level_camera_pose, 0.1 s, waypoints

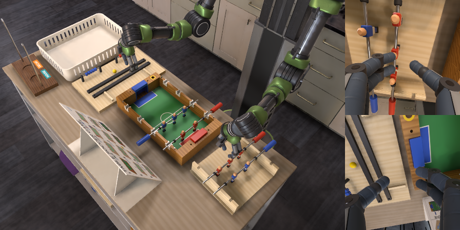R -201 999 1099, 2 100 -2, 58 -3 -81, 43, tips 0 -30 145, 12 30 146, -12 29 147. L 246 1075 660, 6 100 -8, -64 10 76, 23, tips 0 21 145, 12 -20 147, -12 -19 146. Base. Camera 2056, 1 78 62, 100 -1 0
R450750525502600498558497419043t500500500i500500500m500500500 L562769415506600492436510576023t500500500i500500500m500500500 B500500500

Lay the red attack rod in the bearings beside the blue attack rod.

R450750525502600498559497419043t500501500 L566770411506599492436511576022m500501500
